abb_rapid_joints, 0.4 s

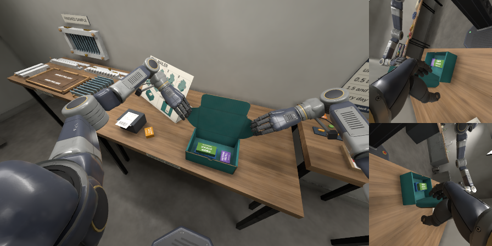R joints 29 79 -69 39 120 -100 -130, 588 -152 181, 25 44 -86, -71 69 15, 63, tips 15 8 124, 21 86 125, 4 86 125, -12 87 122, -28 88 109. L joints 39 83 -78 46 124 -97 -123, 570 219 182, 25 -29 -92, 60 79 -9, 63, tips 15 -8 124, 21 -85 126, 4 -86 125, -13 -86 122, -27 -88 109. Torso joints 566. Base. Head 20 46. Camera 111 28 629, 65 24 -72, 34 -94 0
T_ROB_R: MoveAbsJ [28.9,78.9,-68.8,38.8,119.8,-99.8,-129.7], vmax, fine, tool0;
T_ROB_R: g_MoveTo 63.0;
T_ROB_R: Set_thumb [14.8,7.7,124.1];
T_ROB_R: Set_index [20.9,85.5,125.5];
T_ROB_R: Set_middle [3.9,86.1,125.2];
T_ROB_R: Set_ring [-12.3,86.9,122.1];
T_ROB_R: Set_little [-27.6,88.4,109.1];
T_ROB_L: MoveAbsJ [39.0,83.2,-78.1,46.4,123.6,-97.3,-123.1], vmax, fine, tool0;
T_ROB_L: g_MoveTo 63.0;
T_ROB_L: Set_thumb [15.5,-7.6,124.3];
T_ROB_L: Set_index [21.0,-85.4,125.6];
T_ROB_L: Set_middle [3.8,-85.8,125.4];
T_ROB_L: Set_ring [-12.8,-86.5,121.8];
T_ROB_L: Set_little [-27.4,-88.4,109.2];
Set_torso [566.5];
Set_base [0.0,0.0,0.0];
Set_head [19.9,45.8];

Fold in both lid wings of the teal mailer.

T_ROB_R: MoveAbsJ [29.0,78.9,-68.8,39.1,119.8,-99.8,-129.5], vmax, fine, tool0;
T_ROB_R: Set_thumb [14.5,8.2,124.1];
T_ROB_R: Set_index [20.9,85.8,125.5];
T_ROB_R: Set_middle [3.9,85.9,125.2];
T_ROB_R: Set_ring [-12.4,86.7,122.1];
T_ROB_R: Set_little [-27.6,88.2,109.2];
T_ROB_L: MoveAbsJ [32.8,81.8,-75.3,34.7,125.4,-102.8,-135.2], vmax, fine, tool0;
T_ROB_L: g_MoveTo 63.7;
T_ROB_L: Set_thumb [15.6,-6.9,124.3];
T_ROB_L: Set_index [21.0,-85.0,125.6];
T_ROB_L: Set_middle [3.8,-85.4,125.3];
T_ROB_L: Set_ring [-12.7,-85.9,121.7];
T_ROB_L: Set_little [-28.1,-88.1,109.1];
Set_base [0.1,0.0,0.0];
Set_head [19.8,45.9];
